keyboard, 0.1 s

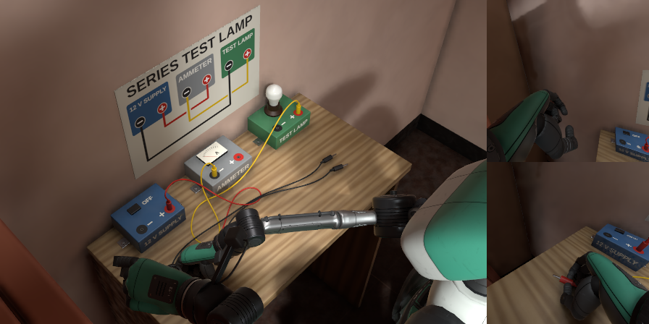R -128 1156 623, -16 90 -41, -92 1 39, 0, tips 17 37 105, 18 58 108, 6 43 66, -10 40 59, -21 40 54. L -168 818 484, -30 74 60, 92 40 -3, 11, tips 17 -28 106, 17 -66 108, 6 -43 74, -10 -40 66, -21 -39 59. Base. Camera 1153, -1 76 65, 100 1 0

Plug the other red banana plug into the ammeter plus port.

R> r13 i1
